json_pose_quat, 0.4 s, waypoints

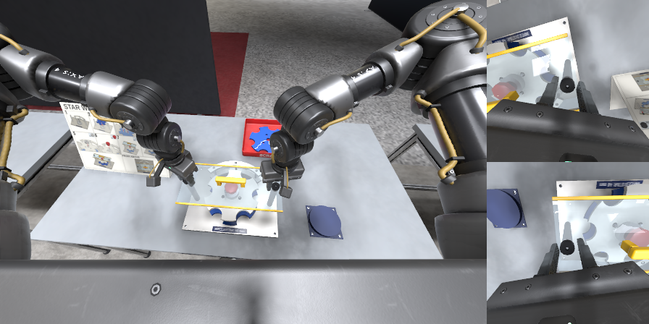R 370 -107 162, 0 0 -100, -13 99 0, 36. L 395 192 161, 1 0 -100, 52 85 0, 36. Base. Head 0 54. Camera 123 0 641, 58 0 -81, 0 -100 0
{"right": {"position": [0.370, -0.107, 0.162], "rotation": [0.001, -0.066, 0.998, 0.000], "gripper": 0.036}, "left": {"position": [0.395, 0.192, 0.161], "rotation": [0.003, 0.270, 0.963, 0.000], "gripper": 0.036}, "base": [0.000, 0.000, 0.000], "head": [-0.001, 0.948]}

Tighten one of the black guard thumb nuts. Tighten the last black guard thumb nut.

{"right": {"position": [0.371, -0.107, 0.163], "rotation": [0.000, -0.115, 0.993, 0.000]}, "left": {"position": [0.394, 0.192, 0.161], "rotation": [0.002, 0.225, 0.974, 0.001]}}
